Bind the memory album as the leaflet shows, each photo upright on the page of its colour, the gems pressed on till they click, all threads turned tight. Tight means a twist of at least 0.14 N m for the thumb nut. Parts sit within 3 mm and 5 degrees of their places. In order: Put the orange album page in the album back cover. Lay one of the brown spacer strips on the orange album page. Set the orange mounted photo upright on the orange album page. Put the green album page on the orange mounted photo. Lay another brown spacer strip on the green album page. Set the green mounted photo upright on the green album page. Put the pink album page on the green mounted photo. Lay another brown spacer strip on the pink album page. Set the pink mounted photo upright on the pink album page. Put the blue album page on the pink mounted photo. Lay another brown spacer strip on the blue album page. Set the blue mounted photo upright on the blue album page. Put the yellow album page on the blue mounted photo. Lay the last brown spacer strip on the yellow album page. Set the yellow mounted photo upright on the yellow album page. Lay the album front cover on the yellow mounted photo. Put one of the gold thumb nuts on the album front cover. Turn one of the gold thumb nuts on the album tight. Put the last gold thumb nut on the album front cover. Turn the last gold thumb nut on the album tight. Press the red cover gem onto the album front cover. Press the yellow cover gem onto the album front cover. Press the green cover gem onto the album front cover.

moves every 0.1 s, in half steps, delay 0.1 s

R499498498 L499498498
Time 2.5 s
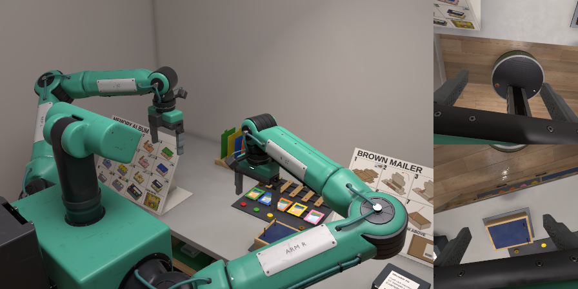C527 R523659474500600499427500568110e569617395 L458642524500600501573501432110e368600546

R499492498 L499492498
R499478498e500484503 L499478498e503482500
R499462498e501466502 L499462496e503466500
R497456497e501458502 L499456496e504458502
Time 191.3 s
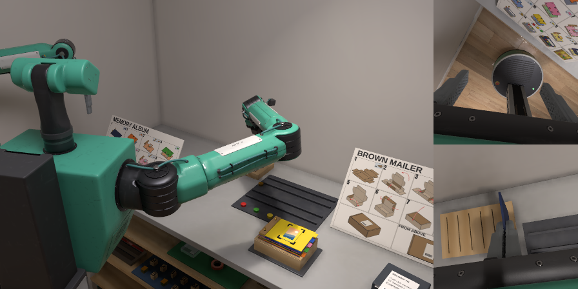C527 R549683624528584546579507439002e547629506 L369632578499600500597501477110e280590552

R509488391518500525500e544512369
R509492391518500525500
R509494393518500525500
R509496393520498525500
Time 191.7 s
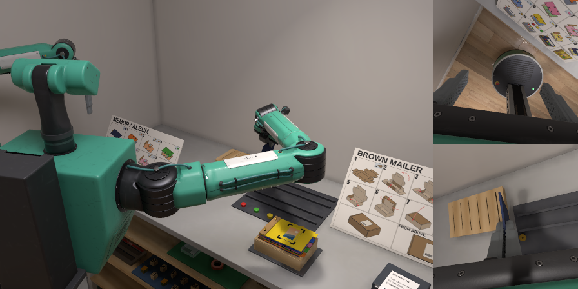C527 R552680601514581557576529441002e558632478 L369632578499600500597501478110e280590552

R509498391520498527500
R511500389520500527500
R511500391521500527500
R509500391520500525500
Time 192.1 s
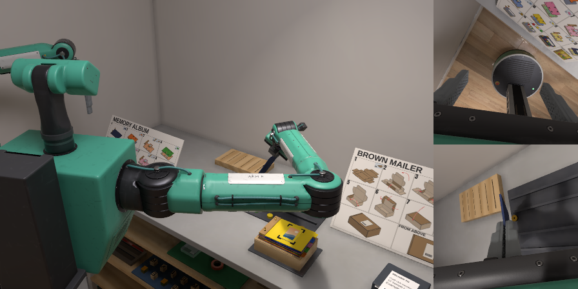C527 R554680579499573568568551447002e559637448 L369632578499600500597501478110e280590552

R509502393520498525500
R509504391520498525500e457524381 Le500500502
R511506391521500527500e450534388
R511506393520500525500e443546394
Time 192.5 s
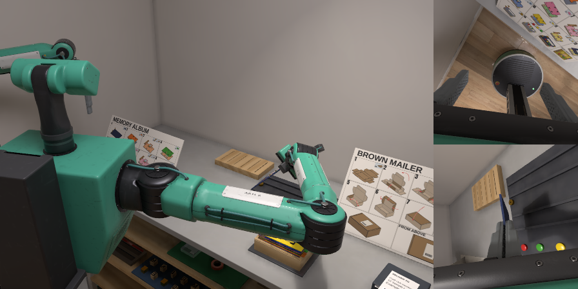C527 R557680556486561578557570456002e552641421 L369632578499600500597501478110e280590552

R511508391520500523500
R509510393520498523500
R509512393518498523500e430566426
R511514393518500522500e427570437
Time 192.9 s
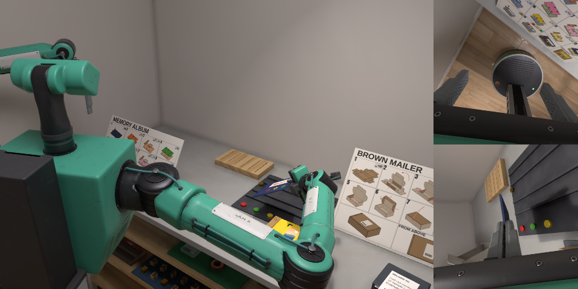C527 R560682533477545586542585467002e539652399 L369632578499600500597501478110e280590552

R509518393515500520500e426564445
R509520393515498520500e430556454
R508522399513498518500e436548464
R508526410510500515500
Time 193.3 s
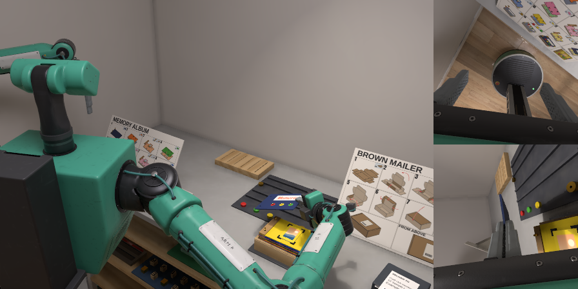C527 R563686511470530591528593478002e523666386 L369632578499600500597501478110e280590552

R504528437506500509500
R502528463503500504500
R500520486
R499512494500500500500
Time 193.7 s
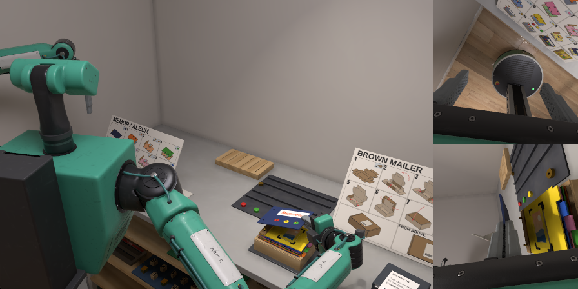C527 R564692497469523592521596484002e515672382 L369632578499600500597501478110e280590552

hold
R498500498
hold
hold
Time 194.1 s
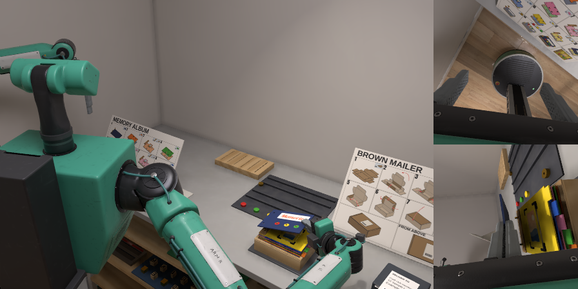C527 R564694496469523592521596483002e514673382 L369632578499600500597501477110e280590552

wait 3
R498502498
R500506498
R502512498
R500514500
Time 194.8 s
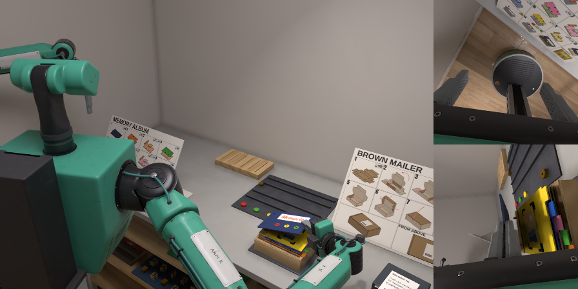C527 R564695496469523592521596483002e514673382 L369632578499600500597501478110e280590552

R500514500502502502500
R500512498
R497508496500500500500
R498506498
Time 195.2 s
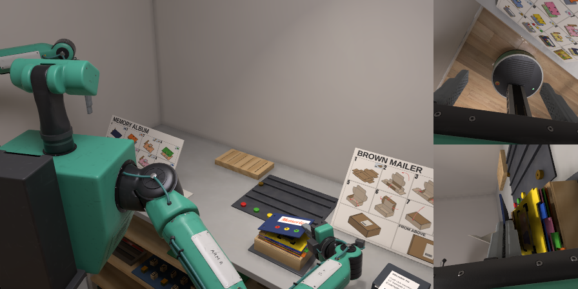C527 R565699496469521593519597485002e514675383 L369632578499600500597501478110e280590552

hold
hold
hold
R498498498
R498494498
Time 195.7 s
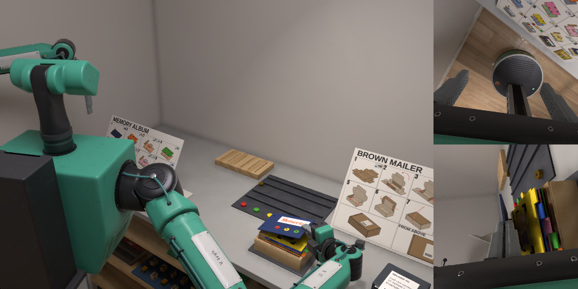C527 R565699496469521593519597485002e514675383 L369632578499600500597501478110e280590552

R498488498e500498498
R498482498
R498478498
R498480498
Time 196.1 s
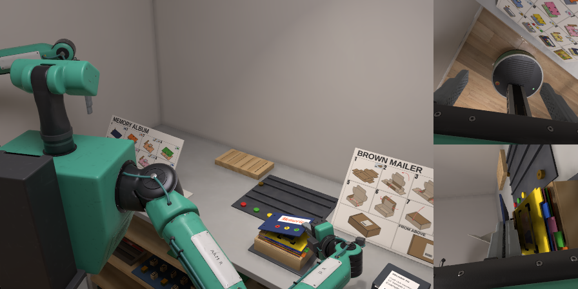C527 R565697496469522592520597484002e514674383 L369632578499600500597501478110e280590552

R498484498
R498488498
hold
hold
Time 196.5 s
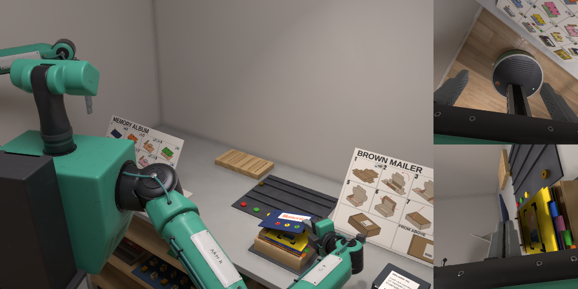C527 R565694496469522592520597484002e514673382 L369632578499600500597501478110e280590552

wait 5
R498500498
R500506498
R500512498
R500516498
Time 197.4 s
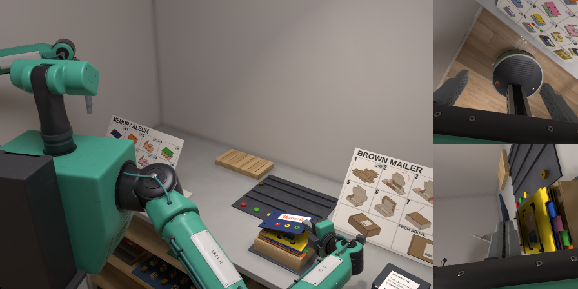C527 R565695496469522592520597484002e514673382 L369632578499600500597501478110e280590552

R500514498
R500512498
R498508498
R498506498
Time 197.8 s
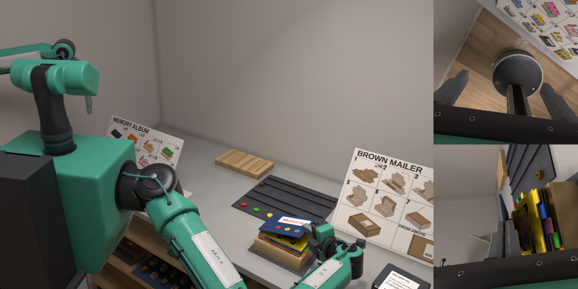C527 R565698496469521593520597484002e514674383 L369632578499600500597501478110e280590552

hold
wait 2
R498498500
R498494500
R498488500
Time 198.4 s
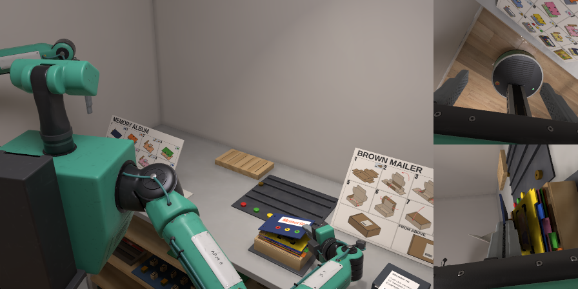C527 R565699496469521593519597485002e514675383 L369632578499600500597501478110e280590552

R498482498
R496480499
R496480499
R498482498
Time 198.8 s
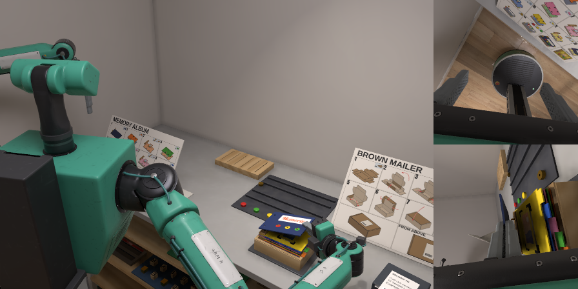C527 R565696496469522592520597484002e515673382 L369632578499600500597501478110e280590552

R500488498e498502500
Re498506502
R498496498
hold
